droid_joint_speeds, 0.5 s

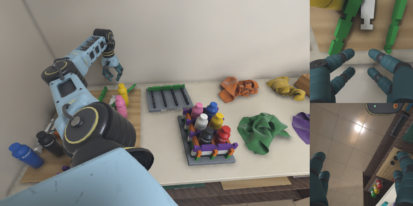R joints -8 126 23 119 -53 83 127, 378 -284 1163, 0 0 -100, 0 100 0, 112, tips 19 -66 131, 19 66 131, -19 66 131, -19 -66 131. L joints 114 109 -103 59 -102 91 103, 199 765 1004, 3 5 -100, -89 46 0, 21, tips 18 19 131, 19 -19 131, -19 -19 131, -19 19 131. Torso joints 750. Base. Head 62 45. Camera 89 74 1453, 33 63 -70, 88 -47 0

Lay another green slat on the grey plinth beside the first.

[0.00, 0.00, 0.00, 0.00, 0.00, 0.00, 0.00, 0.00, 0.000, 0.000, 0.000, 0.000, 0.000, 0.000, 0.000, 0.000, 0.000, 0.000, 0.000, 0.000, 0.13, -0.03, -0.38, -0.18, 0.15, -0.18, -0.05, 0.80, 0.000, 0.000, 0.000, 0.000, 0.000, 0.000, 0.000, 0.000, 0.000, 0.000, 0.000, 0.000, 0.000, 0.000, 0.000, 0.000, 0.00, 0.00]
